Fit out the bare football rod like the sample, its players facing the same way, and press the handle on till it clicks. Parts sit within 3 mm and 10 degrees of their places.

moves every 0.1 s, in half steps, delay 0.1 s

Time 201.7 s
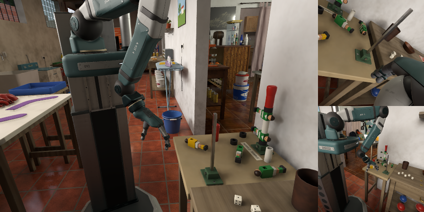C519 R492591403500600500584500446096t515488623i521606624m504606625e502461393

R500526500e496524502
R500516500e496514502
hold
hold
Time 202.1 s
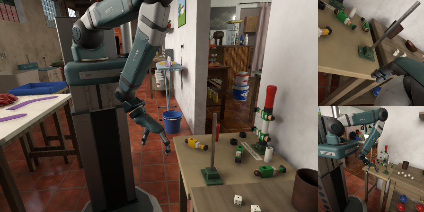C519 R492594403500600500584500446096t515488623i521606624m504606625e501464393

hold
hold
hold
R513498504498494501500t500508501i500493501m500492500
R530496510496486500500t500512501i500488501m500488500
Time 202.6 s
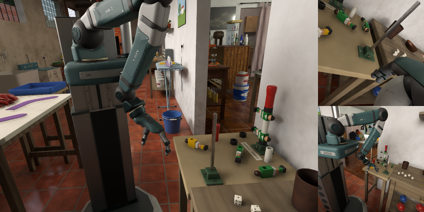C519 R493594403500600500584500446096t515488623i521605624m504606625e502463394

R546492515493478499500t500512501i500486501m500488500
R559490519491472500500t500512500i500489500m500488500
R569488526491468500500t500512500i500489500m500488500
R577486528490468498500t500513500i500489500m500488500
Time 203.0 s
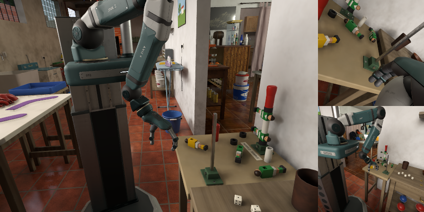C519 R503593407500600495593498463072t515503624i521590626m504591625e505457404

R582486528487468497500t500513500i500489500m500488500
R584486529487468497500t500505500i500498500m500499500
R588484532487468497500t501521497i500487498m500493499
R591484533487468497500t500502500i500496500m500496500
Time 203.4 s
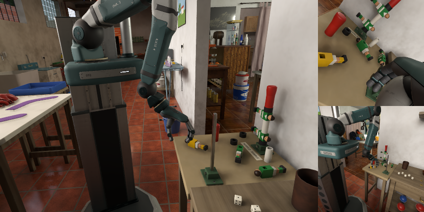C519 R522589412504599486599494487050t515515624i521580626m504581625e507451416

R593484534487470496500t500501500
R591484534487472496500
R583484532487474496500m500499500
R573486528488478495500
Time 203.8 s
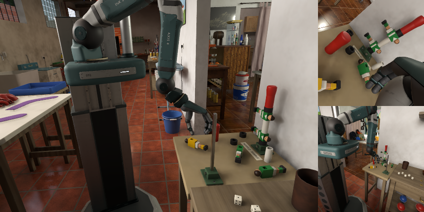C519 R542586419511597477599492510041t515519624i521575626m504576625e507448425

R553490520494486496500
R533494512496492497500
R517498507
R506500504499498498500
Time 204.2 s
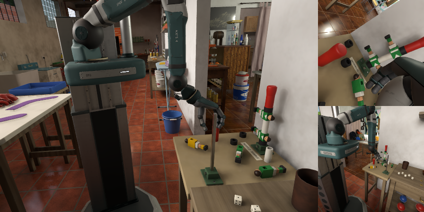C519 R553584422515595473597490521042t515519624i521575626m504576625e507448428

hold
hold
R497500499
hold
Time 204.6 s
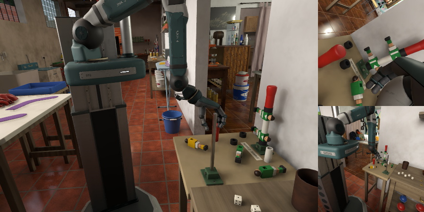C519 R553584422516595473597490521042t515519624i521575626m504576625e507448428

hold
R497500499
hold
hold
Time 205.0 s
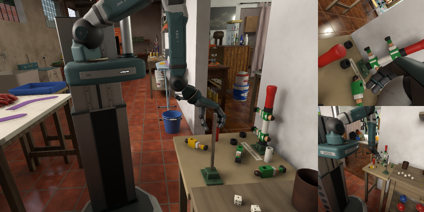C519 R553584422516595473597490521042t515519624i521575626m504576625e507448428

hold
R517504512498494501500
R535510525496488502500
R553518538494484501500
R565522548492480502500
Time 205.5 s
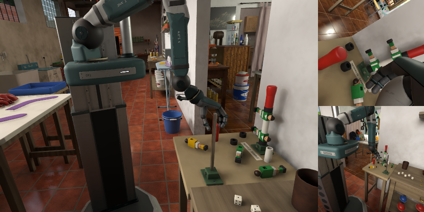C519 R558586426516595472596491527042t515519624i521575626m504575625e509451431

R575522554492478502500
R579524559491478500500
R577524560491478500500
R577524560491480500500
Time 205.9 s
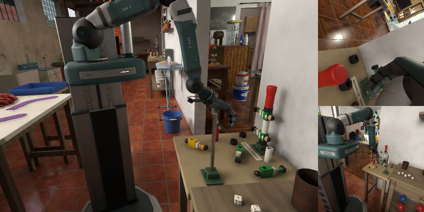C519 R575591437520593468590495543042t515519624i521575626m504575625e513459439

R577524560491480500500
R577524560491480500500
R570522554493482499500
R559518546495486498500
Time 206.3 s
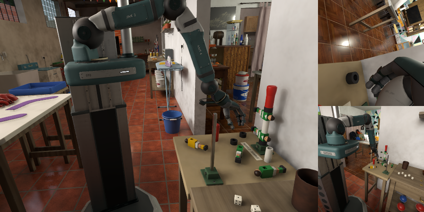C519 R592596449525591465583499556042t515519624i521575626m504575625e516471445

R544514534496490497500
R528508524497494499500
R513502513499496498500
hold
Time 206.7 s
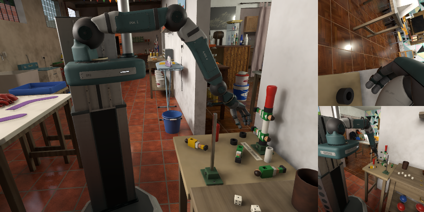C519 R601599455527589464579501562042t515519624i521575626m504575625e516477448

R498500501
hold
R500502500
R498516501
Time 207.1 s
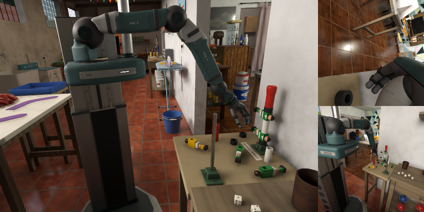C519 R601599456528589464579500562042t515519624i521575626m504575625e516478448

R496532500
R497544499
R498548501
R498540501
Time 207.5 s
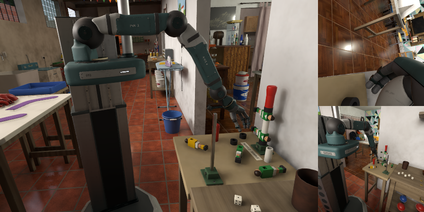C519 R601607456528589464579500562042t515519624i521575626m504575625e517486448

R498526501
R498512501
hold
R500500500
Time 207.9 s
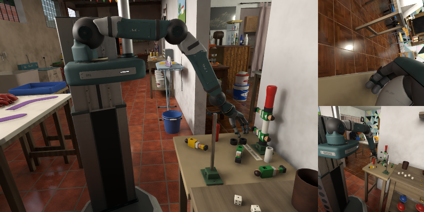C519 R600612456528589464579500562042t515519624i521575626m504575625e517489448

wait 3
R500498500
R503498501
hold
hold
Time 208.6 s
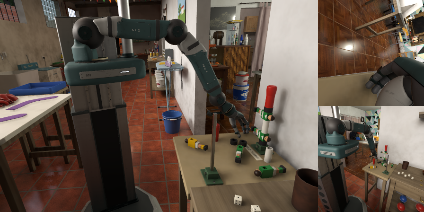C519 R601612456528589465579500562042t515519624i521575626m504575625e517490448

hold
R486488498499498498500
R471476497496498497500
R461464486496496496500
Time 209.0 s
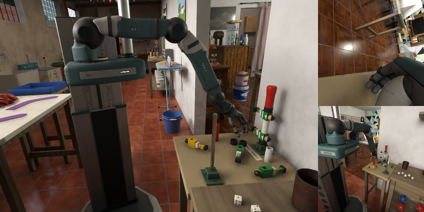C519 R598609456530589464578499563042t515519624i521575626m504575625e517485448

R455458473493496495500
R465460453489496492500
R478468435486498489500
R493482434487500491500
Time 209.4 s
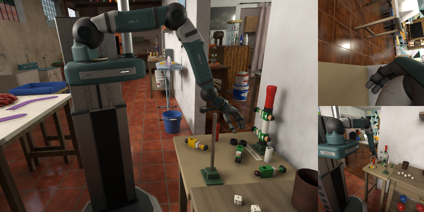C519 R591600446536583459576499565042t515519624i521575626m504575625e516474444

R505494439489500492500
R509498455493500495500
R505500470495500498500
R503500483497500499500
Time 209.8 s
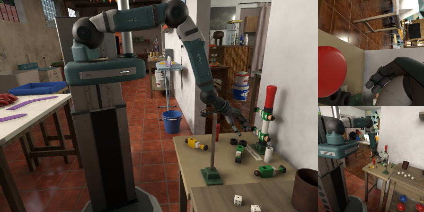C519 R592599436539579453576500565042t515519624i521575626m504575625e517474439

hold
hold
hold
R498516501
R498532501
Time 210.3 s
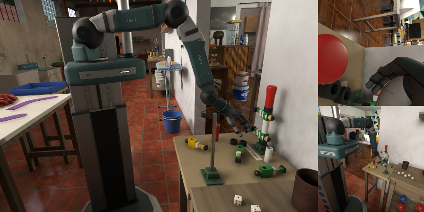C519 R592600436540579453576500565042t515519624i521575626m504575625e517476439

R500544500501500497500
R500548500
R498538501
R498524501
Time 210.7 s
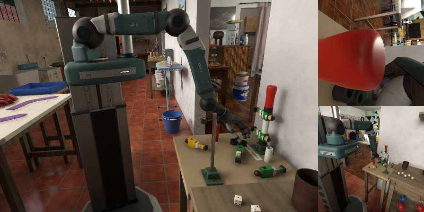C519 R592609436540579453576500565042t515519624i521575626m504575625e518485439

R498512501500500500500
hold
hold
Rt500505500i500494500m500495500
hold
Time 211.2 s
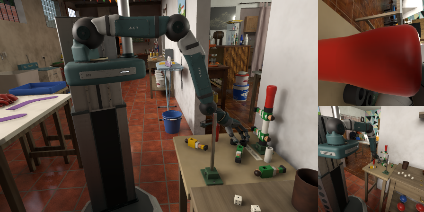C519 R592612436540579453576500565042t515519624i521575626m504575625e518486439

Ri500494500m500495500
Rt500504500i500494500m500495500
Rt500504500i500494500m500495500
Ri500494500m500495500
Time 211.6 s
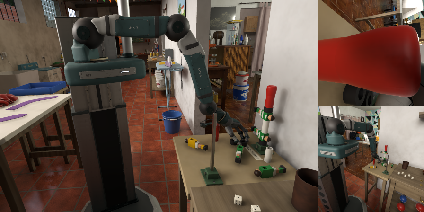C519 R592612436540579453576500565029t515524624i521567626m504569625e518486439

Rt500499500i500499500m500495500
Rt500502500i500497499m500499500
Rt501510498i500493498m500498499
Rt501519495i499488496m500497498
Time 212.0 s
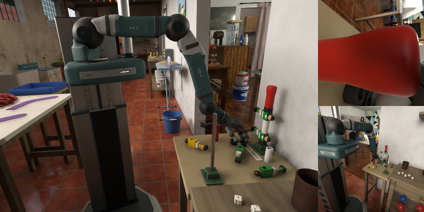C519 R592612436540579453576500565027t515524625i521565626m504566626e518486439

R500496500t502523493i499486495m500494497
R500478500
R497458499i500485495m500493498
R487438491500502500500
